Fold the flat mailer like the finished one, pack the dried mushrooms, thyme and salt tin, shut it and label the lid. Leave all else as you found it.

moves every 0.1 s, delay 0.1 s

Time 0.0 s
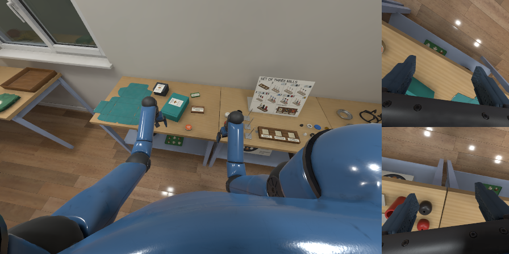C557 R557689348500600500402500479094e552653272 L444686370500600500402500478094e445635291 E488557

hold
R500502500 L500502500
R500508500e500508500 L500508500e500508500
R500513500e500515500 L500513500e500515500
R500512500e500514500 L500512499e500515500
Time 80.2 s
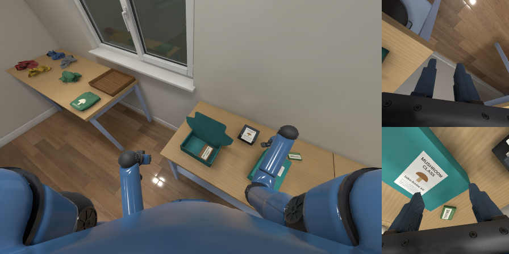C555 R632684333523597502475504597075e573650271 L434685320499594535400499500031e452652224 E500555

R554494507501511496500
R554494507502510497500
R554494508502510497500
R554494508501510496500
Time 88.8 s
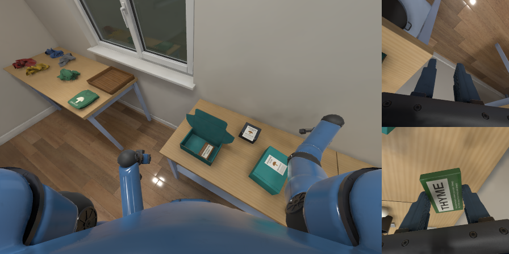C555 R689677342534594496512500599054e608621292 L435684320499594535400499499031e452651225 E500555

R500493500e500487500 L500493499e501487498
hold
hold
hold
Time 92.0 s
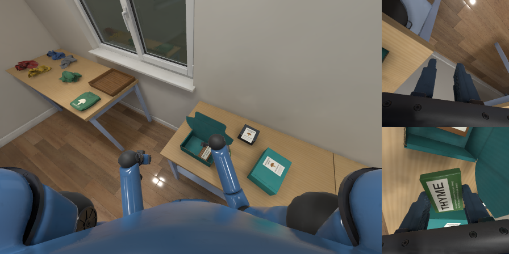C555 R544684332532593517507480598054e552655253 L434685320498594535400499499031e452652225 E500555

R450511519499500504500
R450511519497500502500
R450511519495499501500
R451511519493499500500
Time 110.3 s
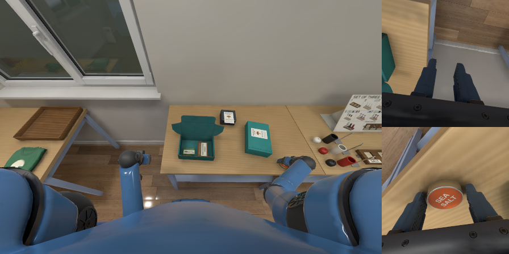C555 R663721327518594530415499553064e588646267 L434685320499594535400499499031e452652225 E500555

R500499499500500500497
hold
R500500500500500500497
hold
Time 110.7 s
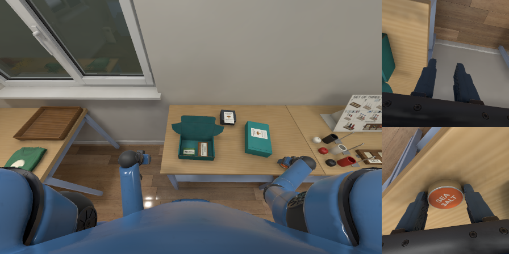C555 R663721327518594530415499553058e588646267 L434685320499594535400499499031e452652225 E500555

R500500500500500500497
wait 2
R500499500
R500496500
R500490500
R500478500
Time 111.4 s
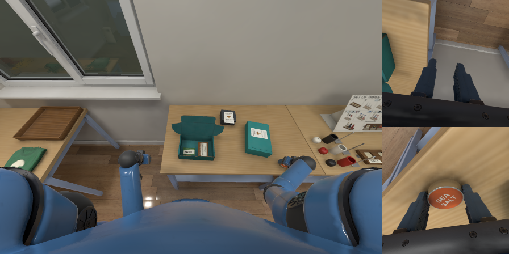C555 R663720327518594530415499553057e587647267 L434685320499594535400499499031e452652225 E500555

R500469500
R500478500
R499493500
hold
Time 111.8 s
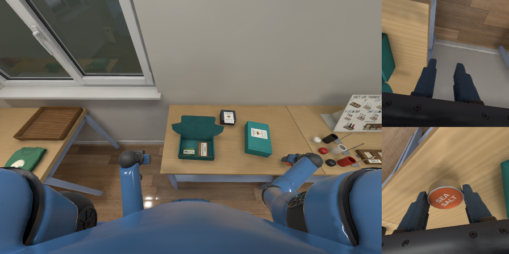C555 R663710327518594530415500553057e586647266 L435685320499594535400499499031e452652225 E500555

R500500500
R497499500500499500500
R478495503500497500500
R456491506500494500500
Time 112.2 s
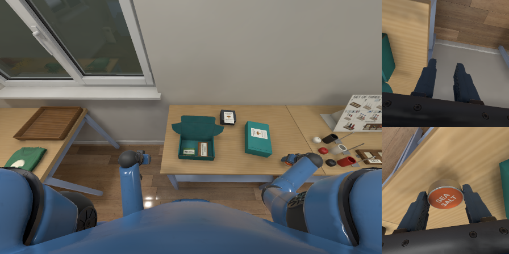C555 R661710327517594530414500552057e583648265 L434685320498594535400499499031e451652225 E500555

R447489506500492499500
R446489506500492500500
R447489507500493500500
R448490508500492500500
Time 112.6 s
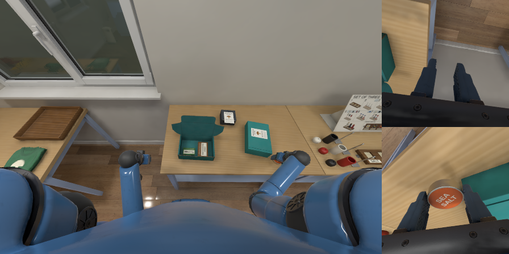C555 R639705330515594531409500542057e568653258 L435685320499594535400499499031e452652225 E500555

R448490507500492501500
R448490507500492501500
R447490507500492500500
R446489507500492500500
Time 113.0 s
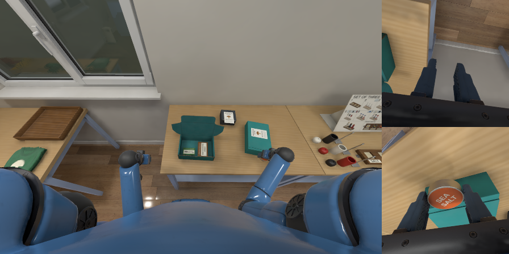C555 R615701333511594532405500531057e558655250 L434685320498594535400499499031e451652225 E500555

R447489507500492501500
R447489508501492501500
R447490508501492501500
R448490508500493500500
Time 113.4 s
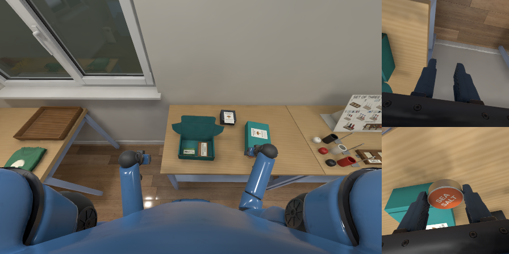C555 R592696336507594534402500519057e554655244 L435685320499594535400499499031e452652225 E500555

R448490508500493500500
R447490509500492501500
R446493510500492501500
R446495512500492501500
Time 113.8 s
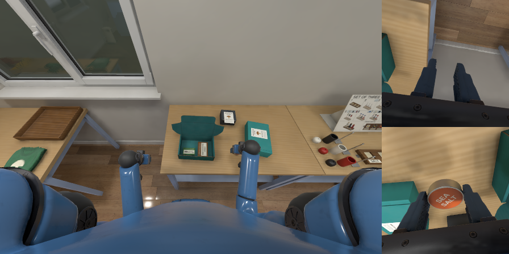C555 R568692339503594534400501508057e554655242 L434685320498594535400499499031e452652225 E500555

R447497514500492501500
R447499515500492501500
R447500516500492500500
R447500517501492500500
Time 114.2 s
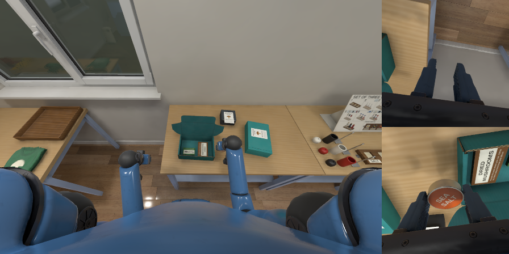C555 R545691344499594534400500496057e555655248 L434685320498594535400499499031e452652225 E500555

R447500516500492501500
R447500515500492501500
R447499516500492501500
R447500516500492501500
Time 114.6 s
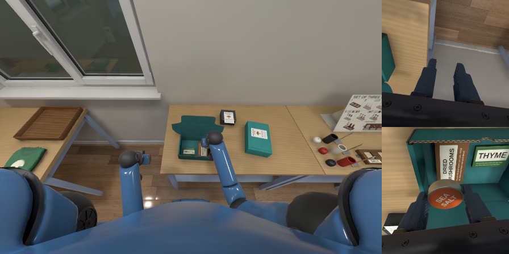C555 R521691350495594534401501484057e550654259 L434685320498594535400499499031e452652225 E500555

R449503516500492501500
R452509517500492500500
R465524518501494500500
R481539519501496501500
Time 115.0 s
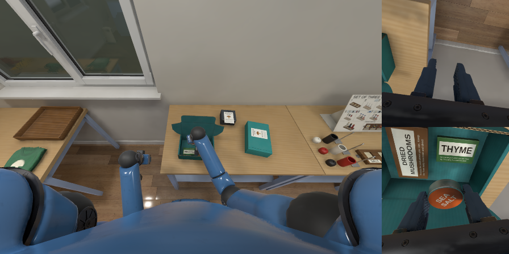C555 R500695358491594533404501473057e542651270 L435685320498594535400499499031e452652225 E500555

R494548518500497501500
R500548516
R502537509
R502523503
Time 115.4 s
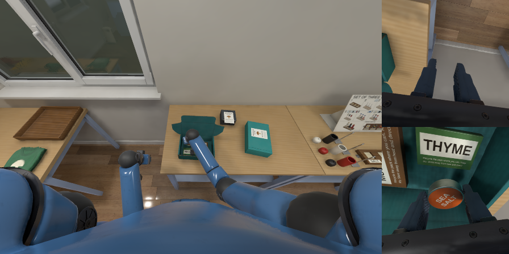C555 R496715365490594532405500469057e539649276 L434685320498594535400499499031e452652225 E500555

R501513501
R501508500500500500508
hold
hold
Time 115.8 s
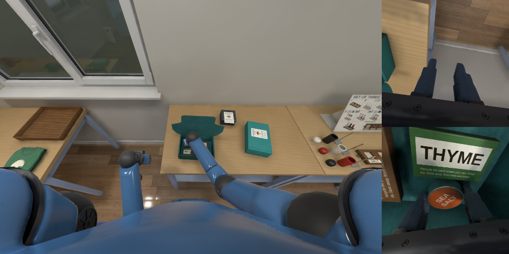C555 R497720365490594532405500469058e539648277 L435685320499594535400499499031e452652225 E500555

hold
hold
hold
R499479494 L507496511501509500503
R499458488500500500497 L514493522503518499505
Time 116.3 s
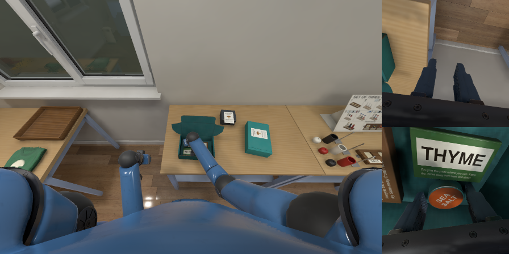C555 R497719365490594532405500470065e540649275 L435685321499594535400499501031e451653226 E500555

R501450485501498500500 L517491526503520499500
R506451486501494500500 L517491526503520499508
R517457488502488501497 L517492526503521499500
R528463491503484501500 L517492526503521499503
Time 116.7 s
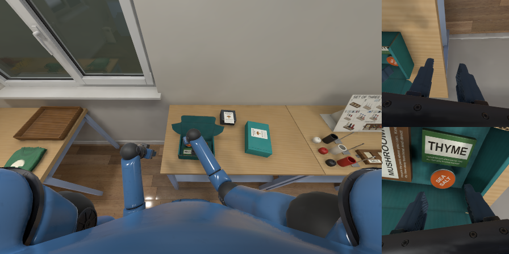C555 R499698359487593534407500463059e544652268 L442682333512592538405499532039e449655238 E500555

R538471493503482501497 L517491526503520499500
R544477495503481502500 L517491526503520499500
R546480495503481502497 L517492525503521498500
R546480495504482501500 L517492525503521498500
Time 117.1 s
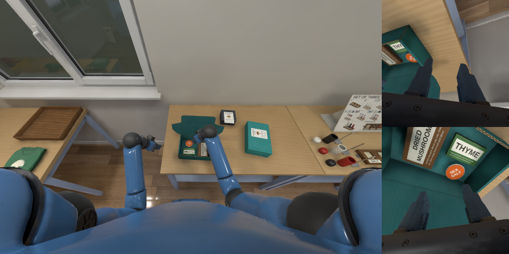C555 R516686356475591533421500439053e551654262 L449678344525590536420498560042e446655251 E500555

R546480496504482501497 L516491526503520499500
R545481496503482501500 L516491526503520499500
R545481496503481501497 L516492526503520499500
R545481498503481501500 L516492525503520499500
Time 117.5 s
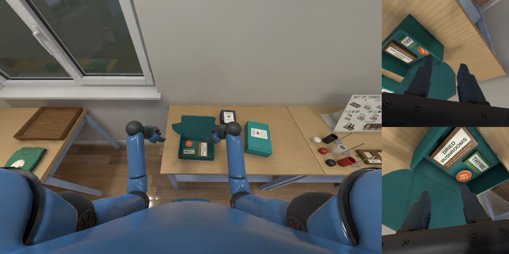C555 R536677354464589530441503420047e556653263 L457674356537588530443496582042e445652267 E500555

R543481508504482501497 L517492525503520499500
R537484519504482501500 L517492526503520499500
R523491534503482501500 L516491526503520499500
R509497542503483501500 L515492524503519499500
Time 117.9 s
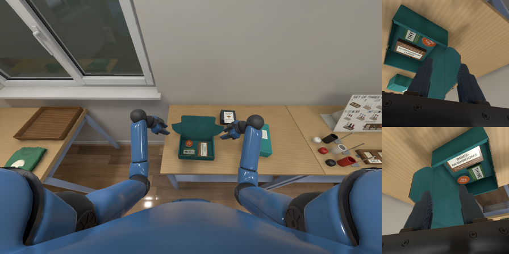C555 R553670360455586523465507406044e563649278 L464671367546586520471493595042e444647283 E500555

R502499528502490500500 L509495515502512499500
R499499509
R499499499 L499499498
R499498497501500500500
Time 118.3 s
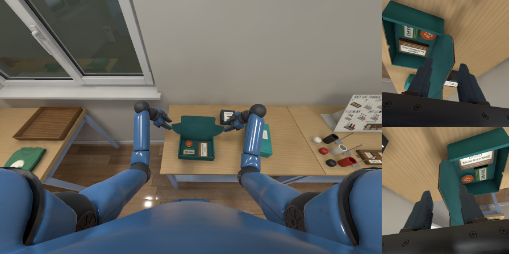C555 R554669369451585519478509403044e565646284 L467669372550586515485491598042e444645286 E500555

R500499498
hold
hold
hold
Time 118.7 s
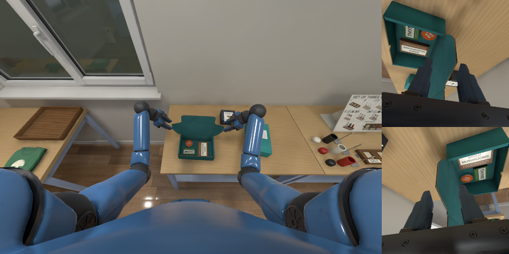C555 R554669369451585520478510403044e565646285 L467669372550585516485491598042e444645288 E500555

R500500501 L500500501
R500500500 L499500501
R500500500 L499500500
hold
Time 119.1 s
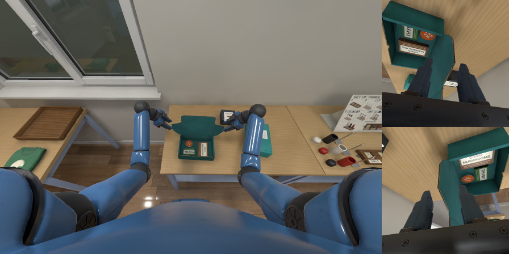C555 R554670370451585519478509403044e565646285 L467670373550585515484491598042e444644288 E500555

hold
hold
R492513500496500500500 L508513501497500500500
R484525499494501500496 L515525502494501500496
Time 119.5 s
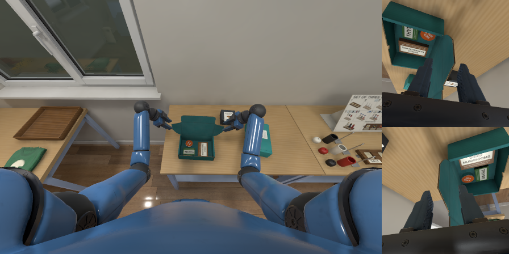C555 R554670370451585519478509403044e564646285 L467670373550586515484492598042e444644288 E500555

R484526500494501500500 L515526503494501501500
R489520502495500500500 L511520503496500501500
R494511502 L506511501498500500500
hold
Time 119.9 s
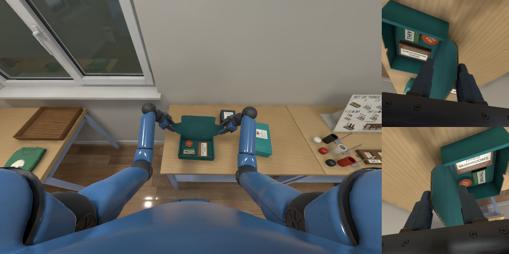C555 R548681370451587512477500403041e562645286 L473681374549587508485500599038e446643290 E500555

R500499499500500500496
L500499498500500500496
R500499499500500500496
L500500500500500500496
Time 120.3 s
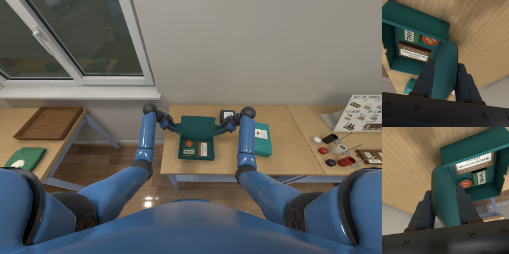C555 R548681370451587512477500403032e562645286 L473681374549587507486500599034e446643290 E500555

R500500500500500500496
L500499500500500500496
R500499500500500500496
L500499500500500500496
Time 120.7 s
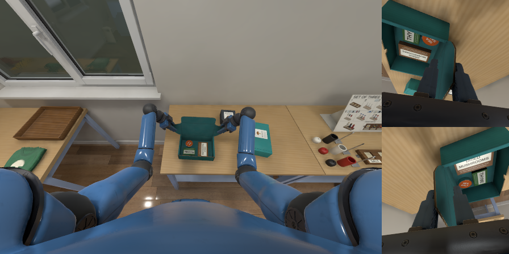C555 R548681370451587511477500403024e562645286 L473681374549587507485500599026e446643290 E500555

R500500499500500500496 L500500500
L500500500500500500496
R500500500500500500496
L500500499500500500496
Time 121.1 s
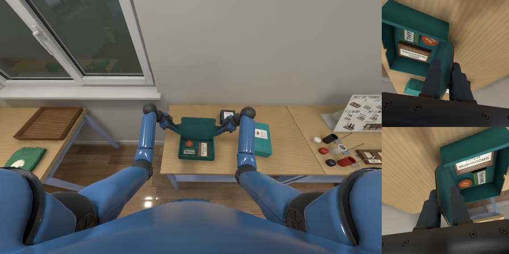C555 R548681370451587511477500403016e562645286 L473681374549587507485500599018e446643291 E500555

R500499500500500500496
L500500499500500500496
R500499499500500500497
L500499500500500500497
